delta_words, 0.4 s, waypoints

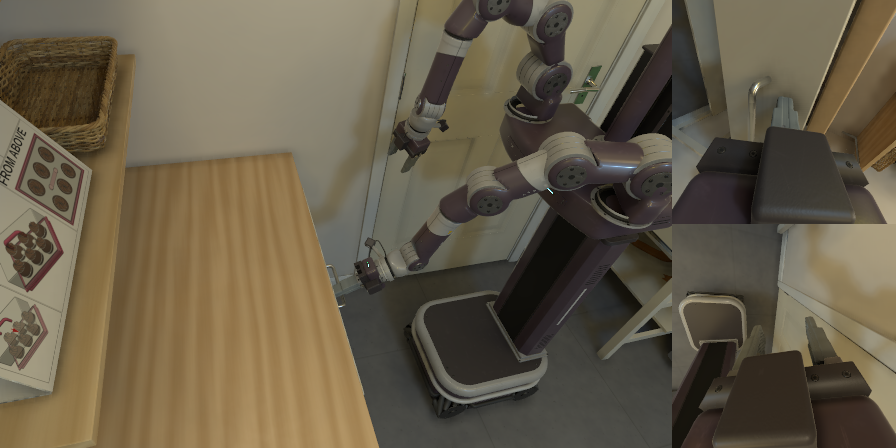R 244 802 1050, -16 96 23, -53 -28 80, 59. L 73 979 702, -87 43 -23, -41 -90 -11, 0. Base. Camera 1755, 5 72 69, 100 -7 0

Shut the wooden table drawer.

R right 0 L left 10 up 1 near 3 tipaway 0 open 1 B500500500
